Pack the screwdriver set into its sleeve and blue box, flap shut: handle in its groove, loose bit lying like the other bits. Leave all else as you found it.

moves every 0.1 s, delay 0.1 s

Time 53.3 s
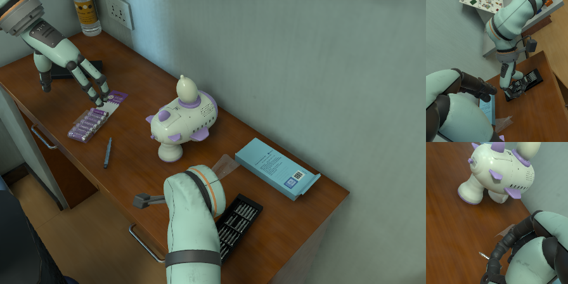C547 R493654350485599508525496597000t515532590i516544591m506537557e490627253 L448600365500600500405500532081t513510603i518411604m503411605e403580438

R507496500501519501500
R507497500500519501500e501501502
R507496500500518501500
R508496501501518501500
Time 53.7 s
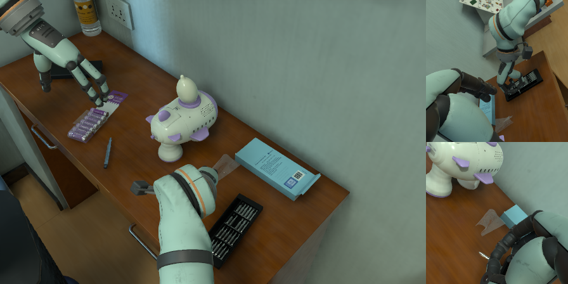C547 R497653351485598513552496585000t515532590i516544591m506537557e490626252 L448600365500600500405500532081t513510603i518411604m503411605e403580438

R508496501501519501500
R507496500501519501500
R507496500501519501500
R507496500500519501500
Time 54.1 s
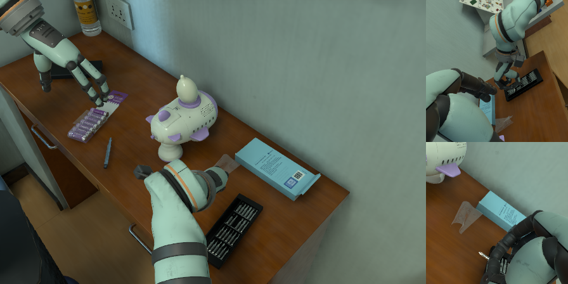C547 R501652351488598518574496567000t515532590i516544591m506537557e491624253 L448600365500600500405500532081t513510603i518411604m503411605e403580438

R507496500500518501500
R507496500501518501500
R507496501501519501500
R507496501500519501500
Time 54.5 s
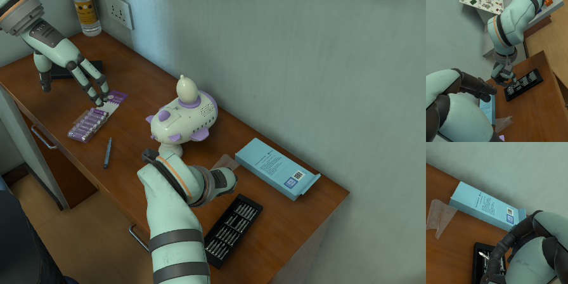C547 R505651351492597522590498543000t515532590i516544591m506537557e492623257 L448600365500600500405500532081t513510603i518411604m503411605e403580438

R507496500500519501500
R507496500501519501500
R506496501501517501500
R506496501500516501500
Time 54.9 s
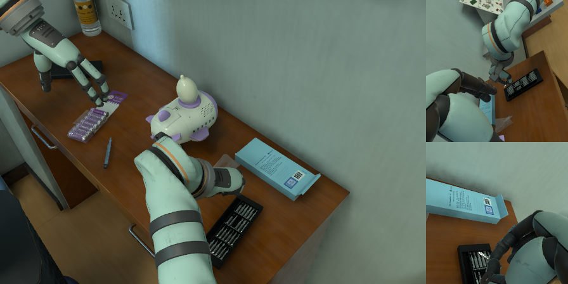C547 R509650351497597525599500515000t515532590i516544591m506537557e495621262 L448600365500600500405500532081t513510603i518411604m503411605e403580438

R504497500500512500500
R502498500500507500500
R501498500500504500500
hold
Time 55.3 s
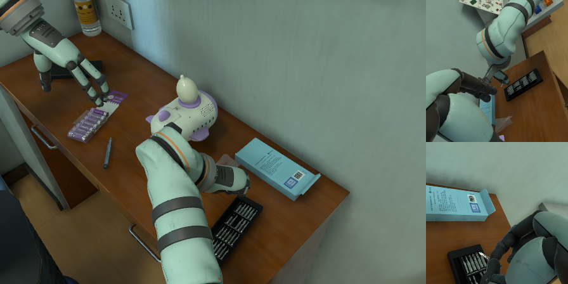C547 R511649351500597526600500500000t515532590i516544591m506537557e496620267 L448600365500600500405500532081t513510603i518411604m503411605e403580438

hold
B499501499
B495509491
B489522476
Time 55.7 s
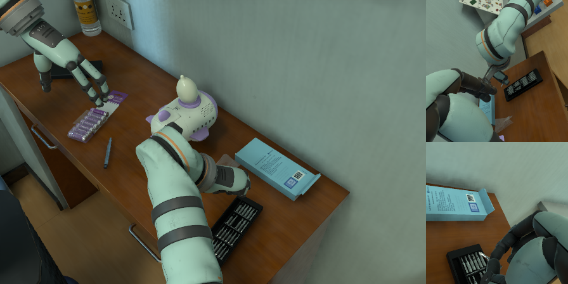C547 R511650351500597526600501498000t515532590i516544591m506537557e496619267 L448600364500600500405499533081t513510603i518411604m503411605e403580438

B483533463
B480539458
B481536462
B486526472
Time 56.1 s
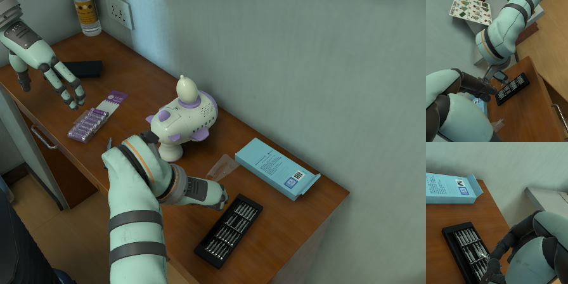C547 R501649344503597525599500489000t515532590i516544591m506537557e478619262 L439599364500600500409500542081t513510603i518411604m503411605e402580442

B493512487
hold
hold
hold
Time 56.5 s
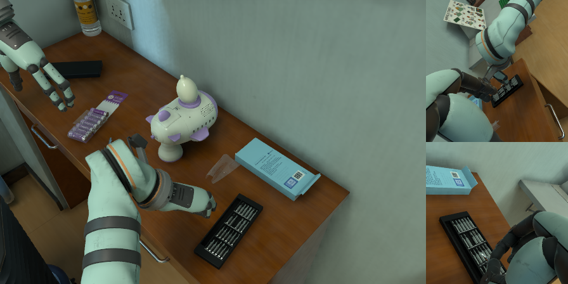C547 R496650341504597525599501484000t515532590i516544591m506537557e468620260 L436600363499600500411499546081t513510603i518411604m503411605e402580443

hold
hold
hold
hold
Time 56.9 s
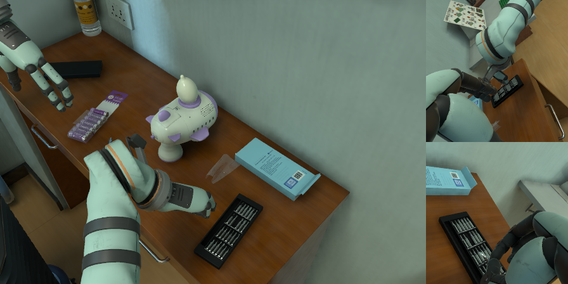C547 R495649341504597525599500484000t515532590i516544591m506537557e468619260 L435600363500600500411500546081t513510603i518411604m503411605e401580443

hold
hold
R498497500
R498491500e499492501 L497493500e492488502
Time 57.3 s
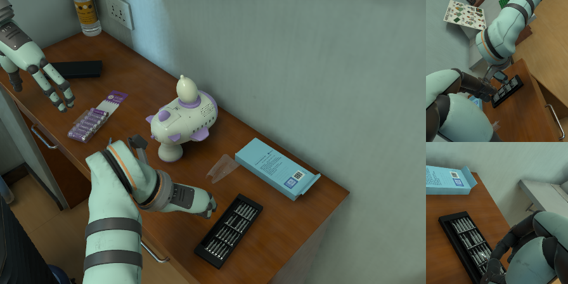C547 R496649341504597525599500484000t515532590i516544591m506537557e468619260 L435600363500600500411500546081t513510603i518411604m503411605e402580443

R498483500500500499500e496480500 L497484499500500499500e482471502
R497475499e493472499 L496476499e479463500
R496471499e492470500 L495472499e480464499
R498471500e493471501 L497471500e483466498
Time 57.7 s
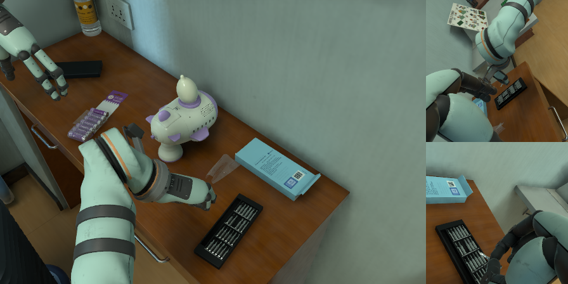C547 R495641341505597525599499484000t515532590i516544591m506537557e467611259 L434592363501600501411500546081t513510603i518411604m503411605e395568443

R500476501500500500500e493476501 L500476501500500500500e487471497
R500480501e493479501 L501479501e489475498
R500481501e493480501 L501480501e490477498
R499480500e493481501 L500481501e491478498
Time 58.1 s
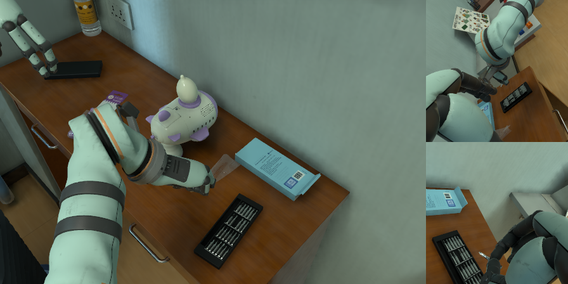C547 R495631341505597525599500484000t515532590i516544591m506537557e463599259 L434581363501600501411500546081t513510603i518411604m503411605e388554442

R499482500e493482501 L499482501e491478498
R499487500500500500500t501501500e493485502 L500485501500500500500e493480498
R500494500500500501500e495492502 Le496488499
Re498500502 L501499501
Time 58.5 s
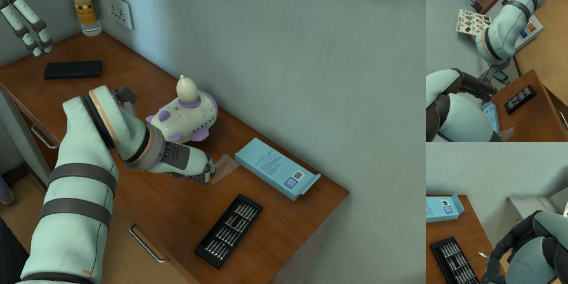C547 R495624341504597525599500484000t515532590i516544591m506537557e460590259 L435575363500600501411500546081t513510603i518411604m503411605e384543441

L501500501
R500498500
hold
L497497499500500500500
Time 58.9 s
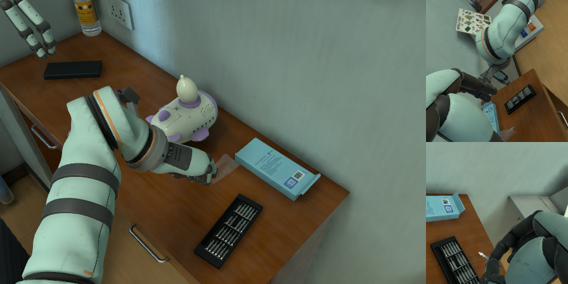C547 R496625341503597525599501484000t515532590i516544591m506537557e459590260 L436576364500600500411500546081t513510603i518411604m503411605e383543441

R499500501500501499500
R503505502500504499500
R508513503500508500500
R513522505501512500500
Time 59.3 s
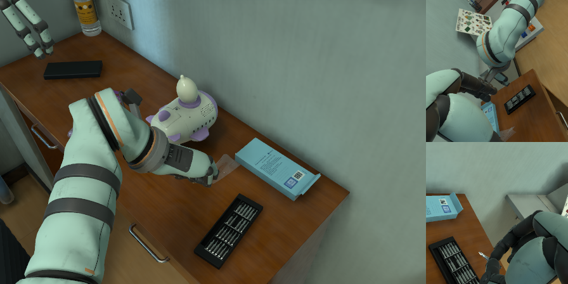C547 R497627341505597525598500479000t515532590i516544591m506537557e460591261 L435575363500600501411500546081t513510603i518411604m503411605e383542441

R517528506501514499500
R519532507502516499500
R520533507502517499500t500503499
R520533507501518499500i500497499m500500499
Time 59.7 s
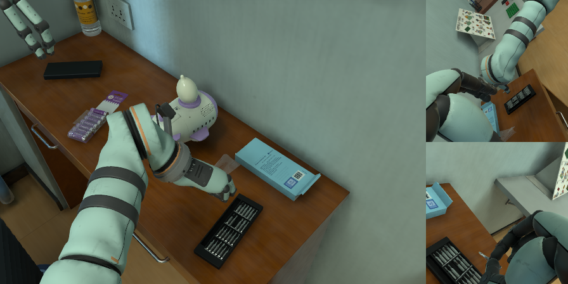C547 R506641344511596525591501458000t515532590i516544591m506537557e460598269 L435575363500600501411500546081t513510603i518411604m503411605e383542441

R518534507501516499500i500497498
R514535506501513498500t501504499i501496498m500500498
R510532504501510498500
R505528502501506499500t501504498
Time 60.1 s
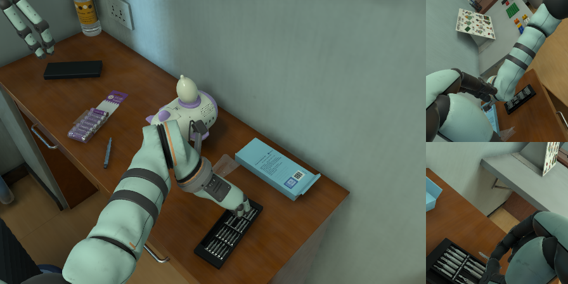C547 R514657347517596523579501439000t515532591i516544592m506537556e459606281 L435575364500600501411500546081t513510603i518411604m503411605e383542441

R501522500e496507510
R500516500e498504506
R499509500
Rt500502498i500497498
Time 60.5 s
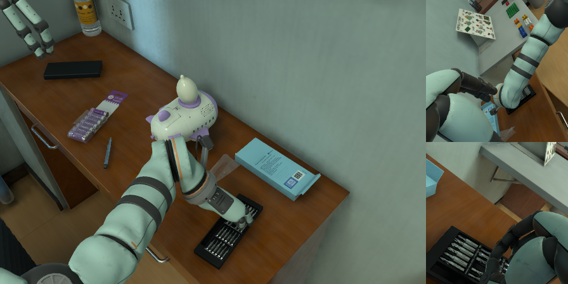C547 R515667347518596523577501436000t515533591i516544592m506537555e457610285 L435575363500600501411500546081t513510603i518411604m503411605e383542441

Rt500502499m500500501
R499498499i500498499
Rm500500502
hold
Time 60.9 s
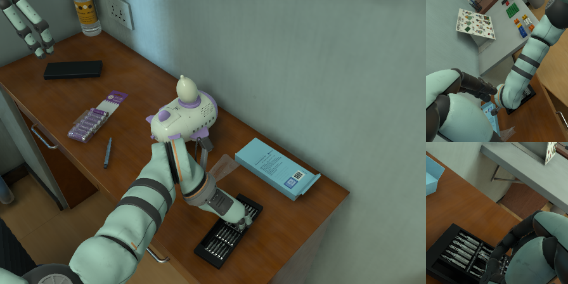C547 R515667347518596523577501436000t515532591i516544592m506537556e457610285 L435575364500600500411500546081t513510603i518411604m503411605e383542441

hold
R499498500501500499500
R499498499503499497500
R498498498505498496500
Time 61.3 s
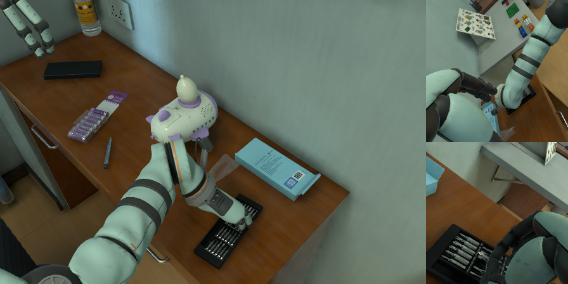C547 R515667347519595525577501437000t515532591i516544592m506537557e457611285 L435575364500600500411500546081t513510603i518411604m503411605e383542441

R498498499506497495500
R499498499506497495500
R499499498506497495500
R499498499505498496500
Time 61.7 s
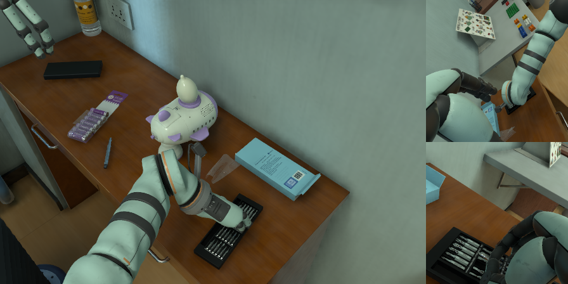C547 R515667347525591533580500440000t515532591i516544592m506537557e456612280 L435575363500600500411500546081t513510603i518411604m503411605e383542441

R498498500504499497500
hold
hold
R499499500
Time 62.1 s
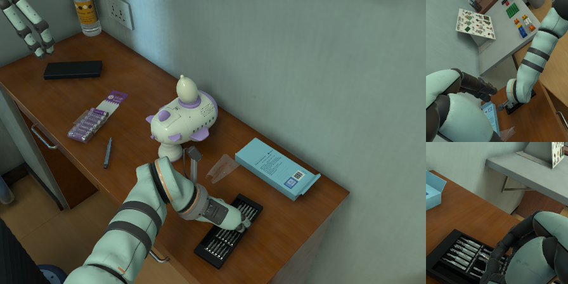C547 R515667347527588538581500441000t515532591i516544592m506537557e456613277 L435575363500600500411500546081t513510603i518411604m503411605e383542441

R500501500499499501500
R500503499
R500503499499499500500
R499502500
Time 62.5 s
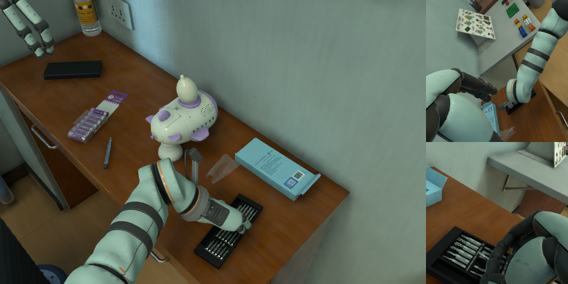C547 R515669347526589537582500442000t515532591i516544592m506537557e456613277 L435575363500600500411500546081t513510603i518411604m503411605e383542441

R498501500
R498500499
R498499498
R498498498
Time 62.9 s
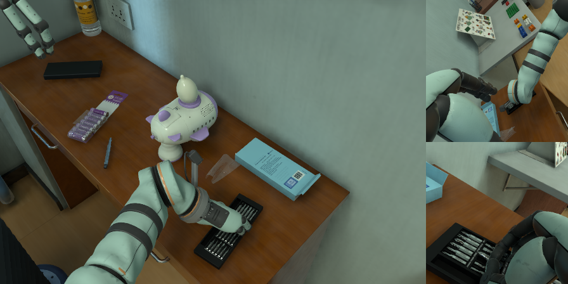C547 R515670347526589537582500442000t515532591i516544592m506537557e455613277 L435575363500600500411500546081t513510603i518411604m503411605e383542441

hold
R499498499t500502499
Rt500501500i500499500
Rt500499500i500501500
Rt500498500i500502500
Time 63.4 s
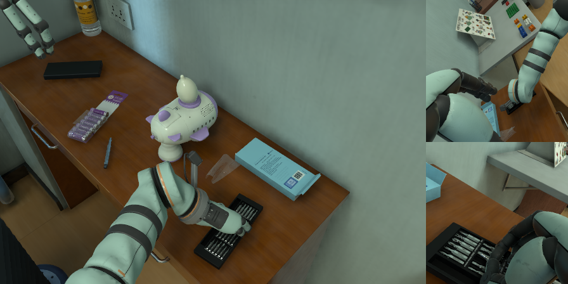C547 R515670346526589537582500442000t515532591i516544592m506537557e455613277 L435575363500600500411500546081t513510603i518411604m503411605e383542441

Rt500497500i500502500
Rt500496500i499505500m500500501
Rt500498500m500500503
Rm500500504
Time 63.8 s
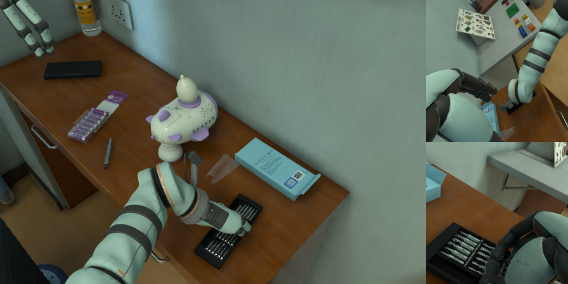C547 R515670346526589537582500442000t515530591i516546592m506537557e455613277 L435575363500600500411500546081t513510603i518411604m503411605e383542441

Rm500500502
Rm500500502
Rm500500502
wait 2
R499491500t500495500i500505500
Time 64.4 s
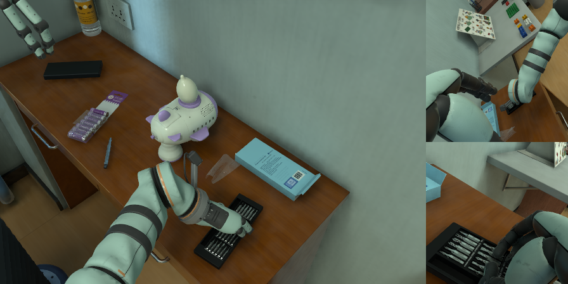C547 R515670346526589537582500442002t515529591i515550592m506536562e455613277 L435575363500600500411500546081t513510603i518411604m503411605e383542441

R498482500i499506500
R495470501499498500500e506486495
R491461503499495501500e507481493
R483463506497489501500t500499500e506482490
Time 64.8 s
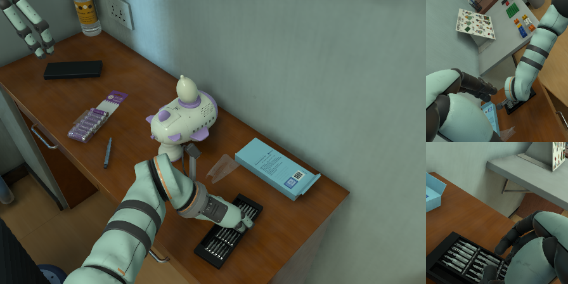C547 R514663346526589537582499443009t515524591i514555592m506537562e457610275 L435575363500600500411500546081t513510603i518411604m503411605e383542441

R475469508496484502500
R471475510495483502500
R469478513495483502500
R463482517494483502500
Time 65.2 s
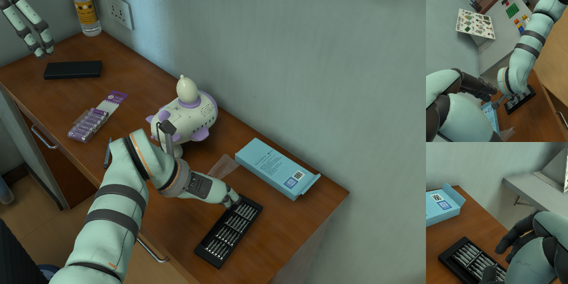C547 R504649350516592536592499461010t515524591i514556592m506537562e459603270 L435575363500600500411500546081t513510603i518411604m503411605e383542441

R458486520493483502500
R455491524493485502500e503496518
R453495526493487501500e502498525
R452497527493488501500e501501529
